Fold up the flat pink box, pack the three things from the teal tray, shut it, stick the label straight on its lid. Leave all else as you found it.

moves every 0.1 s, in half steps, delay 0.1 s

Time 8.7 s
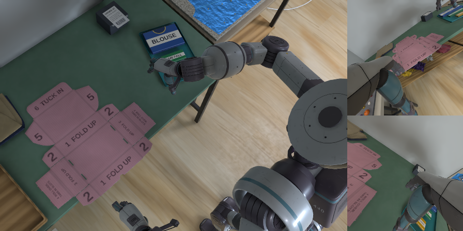C566 R528836432499600500431499572119t521486652i530630654m506630655e648814461 L504842284500600500570500429119t521513652i530370654m506370654e589823181

hold
Ri499500500m500498500
Ri497500500m500476498
Ri494500500m501446482
Ri493500499m502434454
Rm502454449
Rm502481465
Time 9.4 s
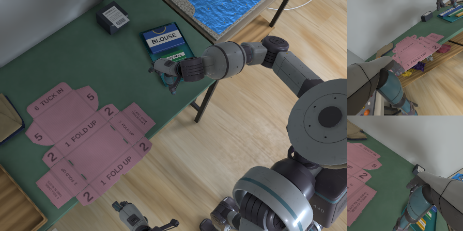C566 R528836432499600500431499572094t521486652i524628654m507574633e648814461 L504842284500600500570500429119t521513652i530370654m506370654e589823181

Rm501495486
Rm500498492
Ri499499500m500500494
R510506493503500503500t500503501i499496500m500500496 L484502518500510500500t500497501i500503501m500504500
R526514484508498507500t500507501i500494500 L463504548500524500500t500493501i500507501m500507500
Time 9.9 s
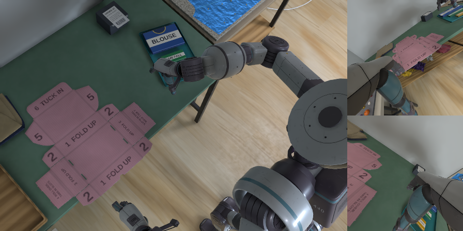C566 R528836432499600500431499572082t521486652i522624654m508554594e648814461 L504842284500600500570500429119t521513652i530370654m506370654e589823181

R534522478509496509500t500510501i500494499 L447506566500534500500t500490501i500510501m500510500
R536524477510496511500t500510501i500493499 L441506573500536500500t500490500i500510500m500510500
R535524475510498511500t500510500i500492499 L443506573500536500500t500490500i500509500m500511500
R537522474510498511500t500510500i500491500e539514499 L444504570500536500500t500490500i500510500m500511500
R537522476509496509500t500510500i500490496 L444504570503536501500t500494500i500510500m500511500
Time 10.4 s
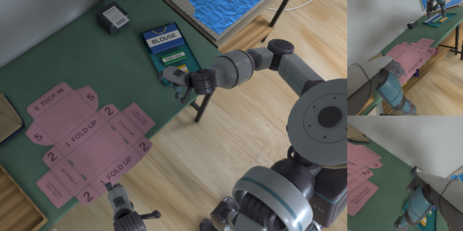C566 R536841426490599509430487570063t522500654i521612655m508554593e657819461 L491843301500600499546499411095t522500653i530385655m506384654e560815185

R537524476509496509500t500509499i501490490 L442506571503536501500t500495500i500503500m500505500
R536524477510496511500t500510494i502490486 L443508573502536499500t500495500i500503500m500503500
R536522477510496511500t502510487i503491485 L443506573501536502500t500497500i500501500
R529520482508498507500t502510483i502492491 L453504559501530502500t500490500i500507500m500504500
R520514486504500505500t502507486i501497496e517506499 L469502538503520501500t500499500i500501500m500501500
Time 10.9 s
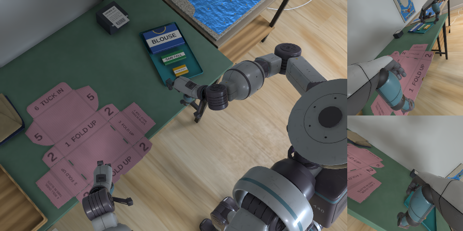C566 R546847420480596517429473566036t523517647i524593639m508554593e669824460 L475845320500600499513499401077t522491653i530393655m506394654e529795195

R514508491503500503500t500506492i500497499 L479500525503512501500t500494500i500503500m500502500
R512506492503498503500t500504497 L484502523502512499500t500503500i500498500m500499500
R512508492503498503500i500498500 L482502524502512499500e456414529
R512510492503500503500t500502500 L480502524500512500500
R514510491503500503500t500503500 L480502523500512500500e450358549
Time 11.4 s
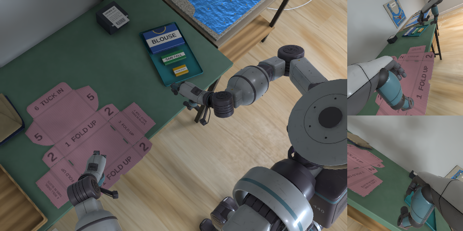C566 R550850417476595521430468564024t524526633i525588635m508554593e673825459 L469846329500600500498500400072t522488653i530395655m506395654e515775203

R514508491504498505500i500498499m500500499 L476500524501512502500e457380560
R516508491504498505500t501504499i501496499m500500497 L479504527500514500500e461414564
R513506490504498505500t500501500i500501500m500501500 L477502531502514499500e465442562
R515512489502498504500i500502500m500500501 L479506530502514499500
R516512488504498505500 L472502535500518500500
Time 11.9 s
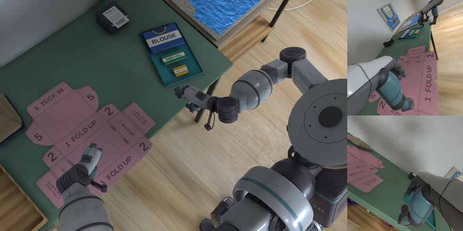C566 R554852415472593525430463561019t524530633i526585635m508554591e677827458 L463846336500600500486500401074t522489653i530395655m506395654e503746220

R522514485505498506500 L466502545500522500500
R524516485506498508500 L462504551500524500500
R517512490 L454506559500528500500
R507504497503500501500e504498500 L449506566500532500500
R500502500e499494503 L464506550500524500500
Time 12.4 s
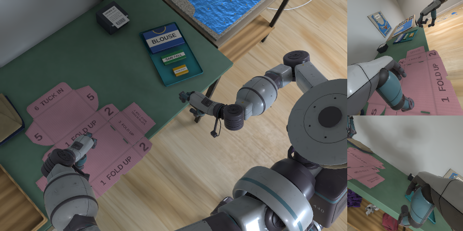C566 R559855412467590528432456559021t524530633i525588635m508554593e683830456 L453847348500600500465500406074t522489653i530395655m506395654e493742241

Re501498502
hold
hold
L501498497501500502500
hold
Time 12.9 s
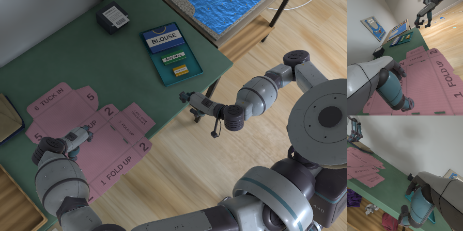C566 R559855411467590529432456558021t524530633i525588635m508554593e682830456 L448848354500600500455500411074t522489653i530395655m506395654e489743251

R497502503
R497502503
hold
hold
hold
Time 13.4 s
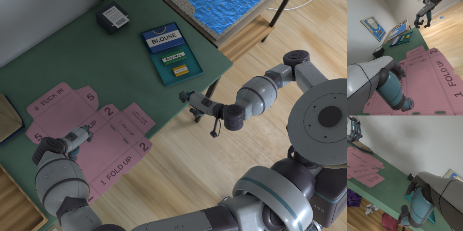C566 R558856412467590529432456559021t524530633i525588635m508554593e682830456 L448848354500600500455500411074t522489653i530395655m506395654e489743251

hold
hold
L501500502
B500501500
L503500503 B500502500
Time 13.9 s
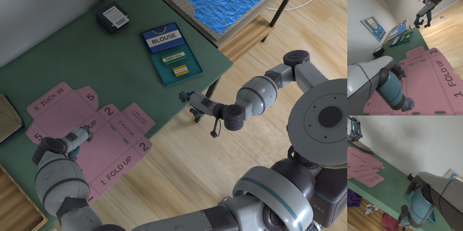C566 R558856412467590529432456559021t524530633i525588635m508554593e682830456 L448848354500600500455500411074t522489653i530395655m506395654e489743251

L504500505 B499503500
L503500507 B499504500
L503500507 B499504500
L505500506 B499505500
L507500510 B499505501
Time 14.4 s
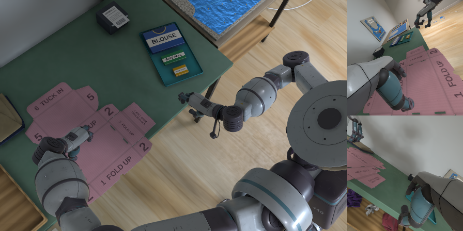C566 R558856411467590529432456559021t524530633i525588635m508554593e682830455 L448848354500600500455500411074t522489653i530395655m506395654e488742251

L508500512 B499506501
L508500512 B499507500
L510500511 B499508500
L510500513 B499508500
L509500516 B498508500
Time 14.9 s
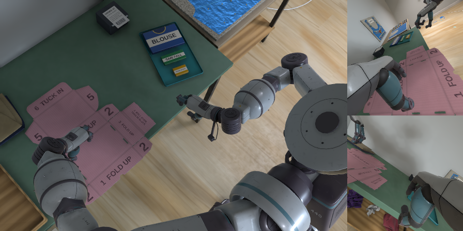C566 R555856408467590529432456558021t524530633i525588635m508554593e679830452 L448848354500600500455500411074t522489653i530395655m506395654e485742249

L510500517 B498509500
L513500518 B498510501
L512500516 B498511501
L512500516 B498511501
L514500520 B498511500
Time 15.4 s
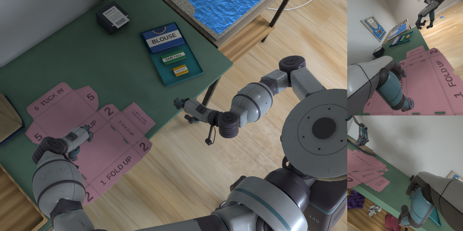C566 R552856403467590528432456558021t524530633i525588635m508554593e676830448 L448848354500600500455500410074t522489653i530395655m506395654e482741247

L515500522 B498512500
L515500524 B498513500
L515500522e498492519 B498513501
L515500522e498488521 B497513501
L515500524 B497514501
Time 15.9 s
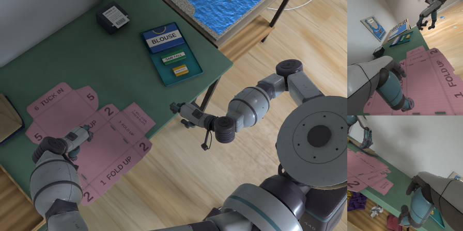C566 R548856398467590528431456558021t524530633i525588635m508554593e672830442 L448848354500600500455500410074t522489653i530395655m506395654e477739246

L518498525 B497514500
L518500525 B497515500
L519500527 B497515501
L519500527 B497515501
L519500527500502500500 B497516501
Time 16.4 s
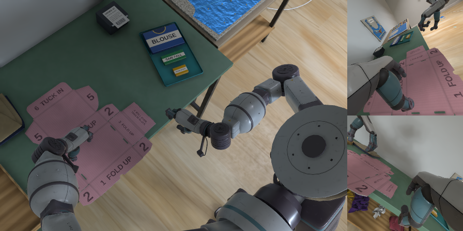C566 R543856391467590528431456558021t524530633i525588635m508554593e667830436 L448848354500600500456500410074t522489653i530395655m506395654e472738244

L520500528 B497516501
L518500529 B497516501
L518502529 B497516500
L520500528 B497517500
L522500528e500490524 B497517501
